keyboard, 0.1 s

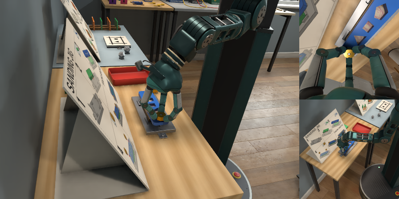R 64 379 559, 0 100 0, 94 0 35, 21, tips 0 -18 150, 16 9 151, -18 10 151. Base. Camera 432, 5 51 86, 100 -9 0

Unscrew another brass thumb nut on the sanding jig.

> r1 q1 x17 thumb 0 -14 6 index 18 10 11 middle -19 12 11
